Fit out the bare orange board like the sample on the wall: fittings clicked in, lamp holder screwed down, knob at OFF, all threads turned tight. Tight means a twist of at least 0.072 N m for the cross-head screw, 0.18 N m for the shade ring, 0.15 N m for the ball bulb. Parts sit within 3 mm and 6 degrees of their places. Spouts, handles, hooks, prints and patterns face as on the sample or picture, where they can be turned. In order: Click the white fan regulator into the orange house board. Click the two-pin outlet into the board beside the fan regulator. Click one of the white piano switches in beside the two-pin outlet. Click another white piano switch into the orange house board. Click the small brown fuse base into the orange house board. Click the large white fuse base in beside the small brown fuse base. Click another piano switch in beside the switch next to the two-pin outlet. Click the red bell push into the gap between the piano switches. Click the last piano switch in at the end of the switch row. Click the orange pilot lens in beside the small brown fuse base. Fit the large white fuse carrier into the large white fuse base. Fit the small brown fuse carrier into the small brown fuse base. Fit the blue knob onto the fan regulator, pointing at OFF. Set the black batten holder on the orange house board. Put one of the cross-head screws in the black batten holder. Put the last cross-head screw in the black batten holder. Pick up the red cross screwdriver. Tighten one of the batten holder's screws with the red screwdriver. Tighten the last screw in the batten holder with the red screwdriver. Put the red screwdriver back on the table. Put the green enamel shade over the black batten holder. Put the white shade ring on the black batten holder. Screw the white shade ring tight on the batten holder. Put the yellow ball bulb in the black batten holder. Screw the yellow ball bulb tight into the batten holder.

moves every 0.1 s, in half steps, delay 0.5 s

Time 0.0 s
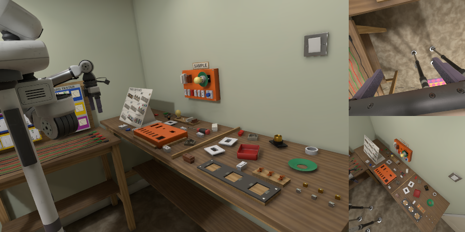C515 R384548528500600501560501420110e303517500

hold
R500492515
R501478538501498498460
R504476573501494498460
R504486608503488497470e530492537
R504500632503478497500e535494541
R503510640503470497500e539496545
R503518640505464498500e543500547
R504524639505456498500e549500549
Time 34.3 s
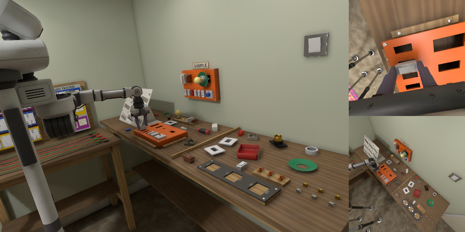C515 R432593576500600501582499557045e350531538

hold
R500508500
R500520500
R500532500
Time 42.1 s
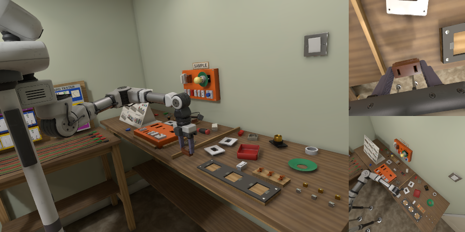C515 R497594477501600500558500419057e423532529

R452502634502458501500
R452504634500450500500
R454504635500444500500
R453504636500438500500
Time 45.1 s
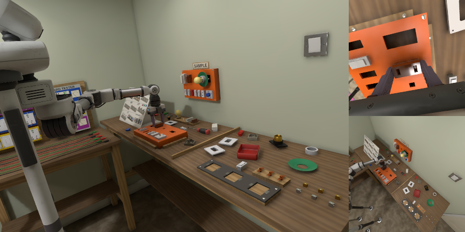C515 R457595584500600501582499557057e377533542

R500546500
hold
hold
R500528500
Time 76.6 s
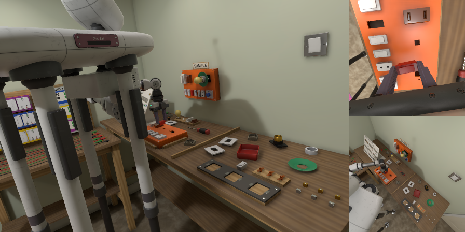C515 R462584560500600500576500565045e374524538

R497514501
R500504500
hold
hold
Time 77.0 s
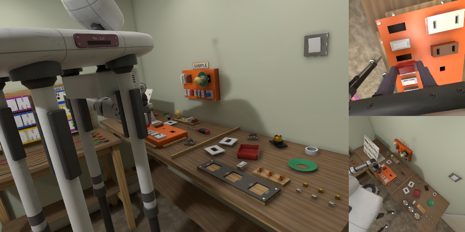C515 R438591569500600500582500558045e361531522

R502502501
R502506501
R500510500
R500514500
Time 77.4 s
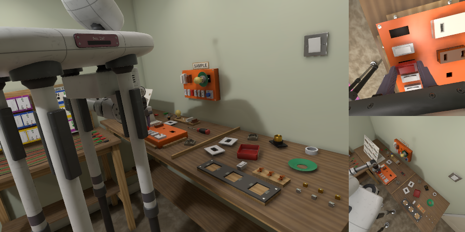C515 R437593569499600501582500557045e361532522

R501510498
hold
hold
hold
R500508500
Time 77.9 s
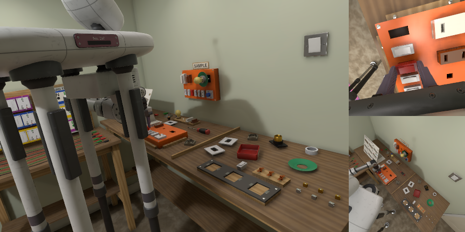C515 R437595569499600501582500557045e361533522

R500518500
R500526500
R500528500
R500530500
hold
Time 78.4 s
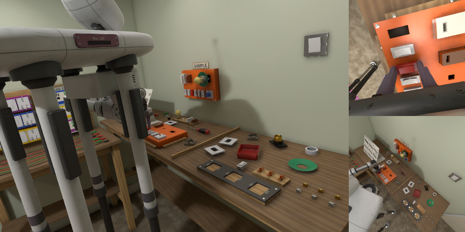C515 R437596569499600501582500557045e361533522

hold
R500518500
R500508500
R500502500
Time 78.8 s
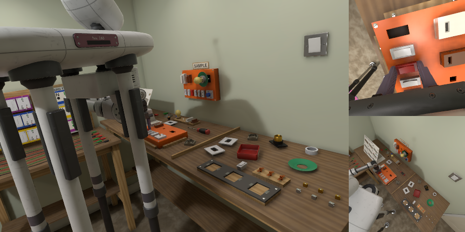C515 R437598569499600501582500557045e361534522

R500500500
R500498500
hold
hold
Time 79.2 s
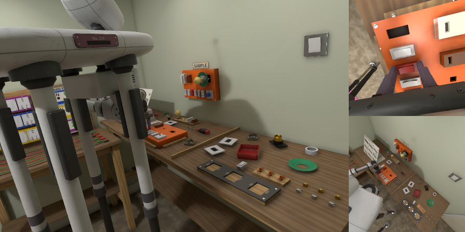C515 R437598569499600501582500557045e361534522

R500498500498500499510
hold
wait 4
R505474498500498500500e503498503
R518450494500494500481e509484510
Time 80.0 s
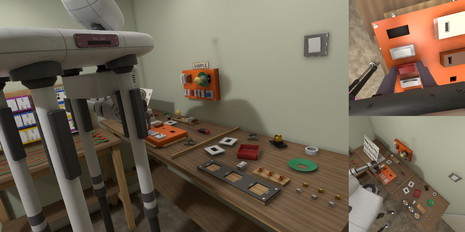C515 R437598569499600501582500557050e361534522

R555446478500484500500e523468532
R592458459500472500500
R610470440500466500500
R612482430500464500500
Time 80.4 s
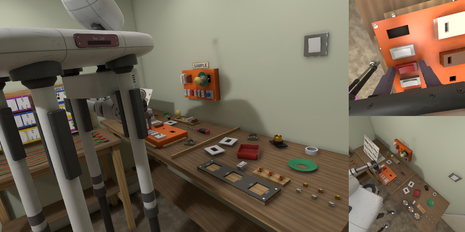C515 R437597569499600500582500557055e361534522

R609488423500462500500
R606492419498462499500
R601494415499462497500
R601496411501462498500
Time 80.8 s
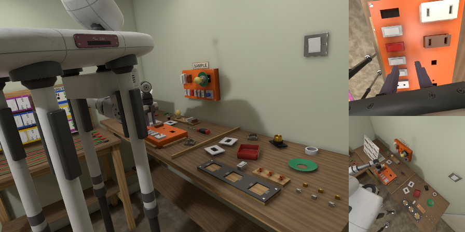C515 R451587563499600501573500569036e366528528

R598498407500462500500
R595500406498462499500
R592502402498462499500e638494548
R590502401499462497500e649506538
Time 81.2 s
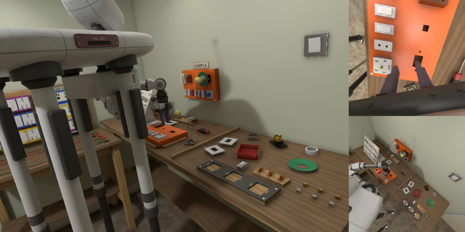C515 R474584547499600501552500586036e382521544

R589502399499462497500e654496520
R585502397500462500500e658510513
R582504394500464500500e659514498
R580506393498464499500e654498476
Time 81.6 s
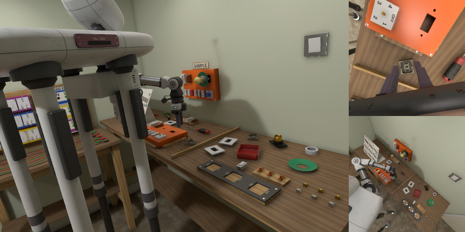C515 R495584527499600501526499596036e408512556

R579506392499462497500e646486458
R576506389501462498500e646516453
R572508387501462498500e638524446
R568510386498464499500e627514430
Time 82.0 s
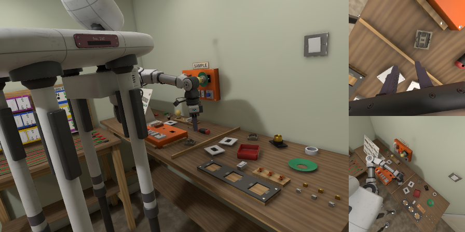C515 R514584505500600501500499600036e441513562

R565512384500464500500
R561516382500464500500
R554522388499466497500
R543526399499468497500
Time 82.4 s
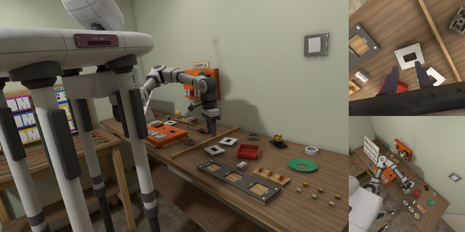C515 R530586482500600501473499596036e473514555

R526528429499478497500
R513526460498488499500
R505518487
R503510499
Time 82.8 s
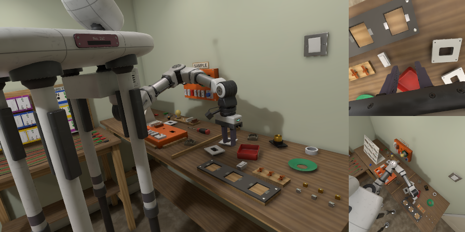C515 R544589457500600501449499586036e499515537

hold
hold
R500500500
hold
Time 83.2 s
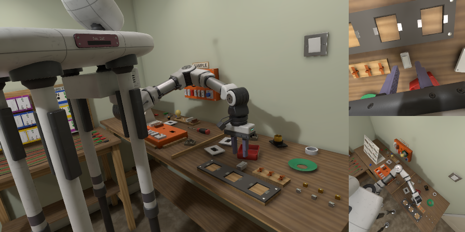C515 R549594444500600500437500578036e511518524

R500502500
R502514501
R504526502502498501500
R504538502
R502544501
R500538500
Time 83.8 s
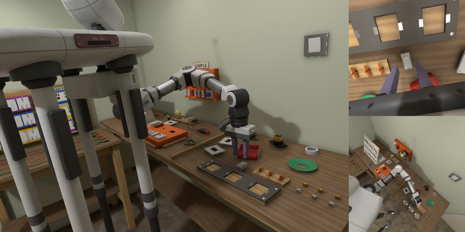C515 R549595444501600500437501578036e511518524

R500524500
R501510498
hold
hold
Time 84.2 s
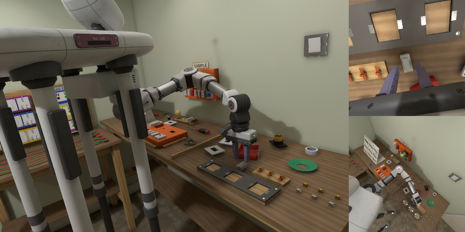C515 R550601444500600500436500577036e513521523

R499500502500500500464
hold
R500500500
hold
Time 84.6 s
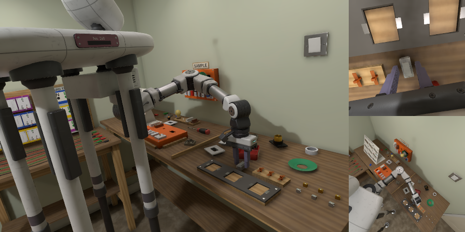C515 R550605444500600500437500577036e514523523

hold
hold
hold
hold
R499470502
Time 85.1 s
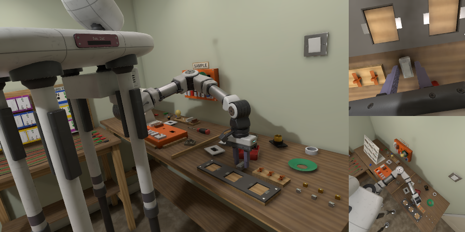C515 R550605444500600500437500577022e514523523

R497438507
R487410531
R473404563
R456420592e417460582
R442446610e403494600
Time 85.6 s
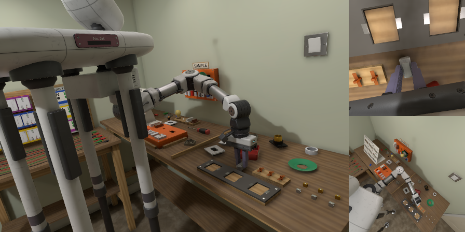C515 R550605444500600500437500577021e514523523

R432466619e393520604
R429480622e381522595
R425488620e369514583
R421492619e356510571
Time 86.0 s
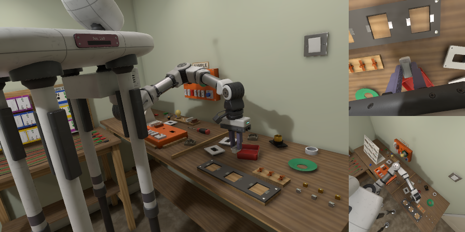C515 R546587453501600500437500577021e506514529

R418494617e349518559
R416498616500502500500e340524545
R413500613e333526529
R411500612e327514509
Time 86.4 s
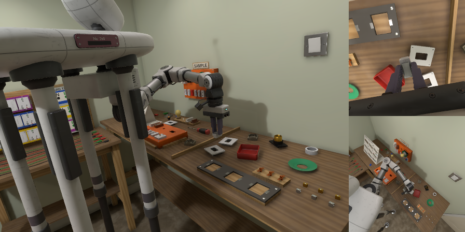C515 R531580478501600500437500577021e484515550

R411500612e326508489
R409502611501502503500e334522477
R406504608
R407504606502502501500
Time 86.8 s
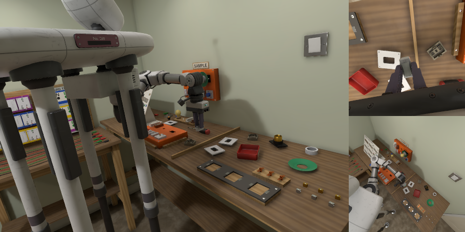C515 R511579505501600500437500578021e442520564

R405504605502502501500
R403504604
R400506601500504500500
R399506600e412536432
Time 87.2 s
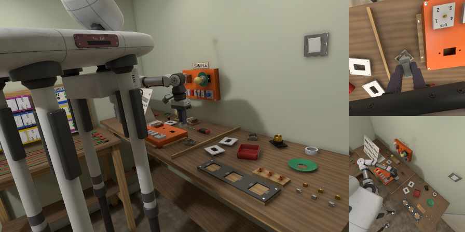C515 R494579526500600500438500578021e415523562

R398508598502504501500e427536436
R394512596
R391516593501504503500
R391520588
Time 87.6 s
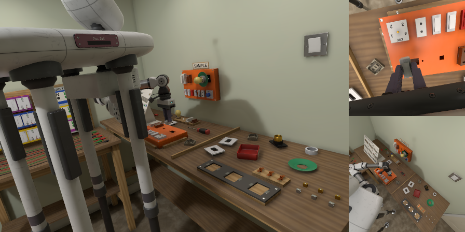C515 R474580548500600501439499579021e387530550

R392530580502504501500
R400542566
R432546543
R465542520
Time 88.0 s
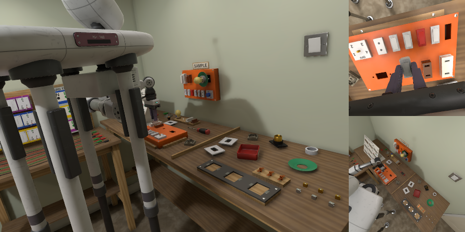C515 R448582570500600501442499581021e367538532

R488528508
R498514504500502500500
hold
hold
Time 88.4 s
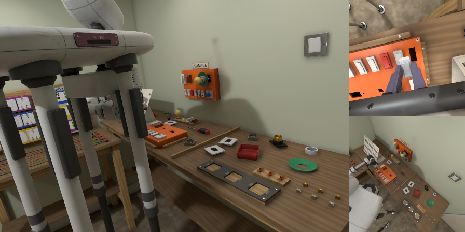C515 R429588582500600501443499582021e362541525

hold
R501502498
R501506498
R500512500
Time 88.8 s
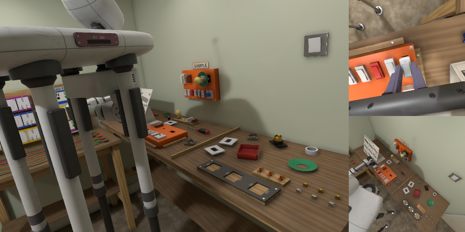C515 R426593584499600501444499583021e361544523

R500514500
hold
R500502500
hold
hold
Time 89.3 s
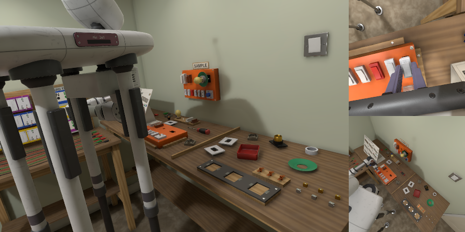C515 R427594584499600501444499583021e361544523

R502510501
R502520501
R500528500e499522497
R500532500
R500534500
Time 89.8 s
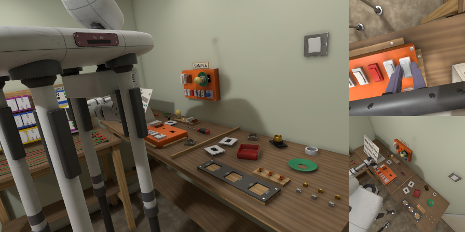C515 R427596584499600501444499583021e361545523

hold
hold
R500520500
R500510500
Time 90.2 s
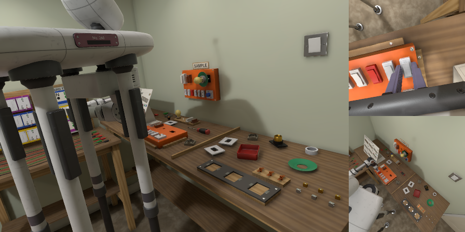C515 R427598584499600502444498583021e361547523

R500504500
R500500500
hold
R500498500
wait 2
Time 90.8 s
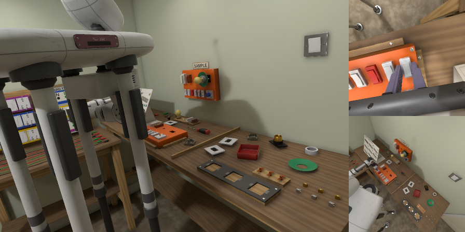C515 R427598584499600502444498583021e361547523

R500498500498500499510
R500498500498500499505
hold
hold
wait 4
